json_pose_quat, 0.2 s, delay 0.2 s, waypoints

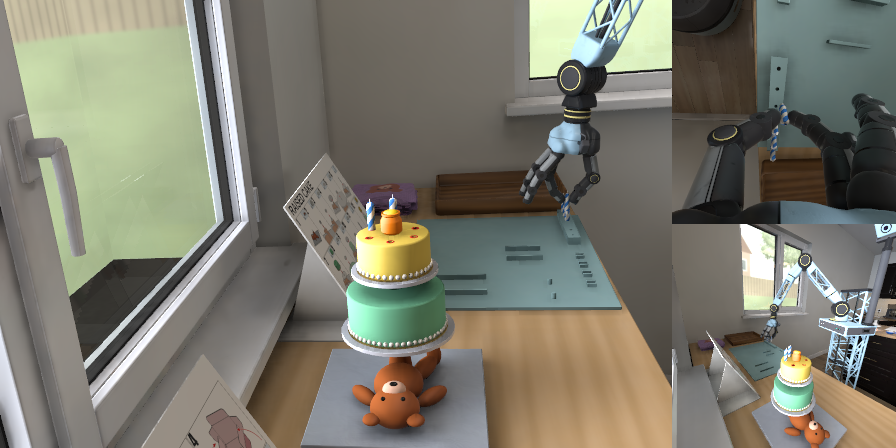R 625 -224 890, 9 4 -100, 91 40 10, 7, tips 0 -16 176, 30 97 176, 0 14 178, -30 98 175. Camera 235 1447 1398, 51 -81 -31, -86 -51 -9
{"arm": {"position": [0.625, -0.224, 0.890], "rotation": [0.027, 0.545, 0.837, 0.040], "gripper": 0.007, "thumb": [0.000, -0.016, 0.176], "index": [0.030, 0.097, 0.176], "middle": [0.000, 0.014, 0.178], "ring": [-0.030, 0.098, 0.175]}}

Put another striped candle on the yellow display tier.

{"arm": {"position": [0.637, -0.131, 0.930], "rotation": [0.023, 0.430, 0.902, 0.042], "gripper": 0.000, "thumb": [0.000, -0.008, 0.173], "index": [0.030, 0.096, 0.176], "middle": [0.000, 0.002, 0.173], "ring": [-0.030, 0.095, 0.177]}}
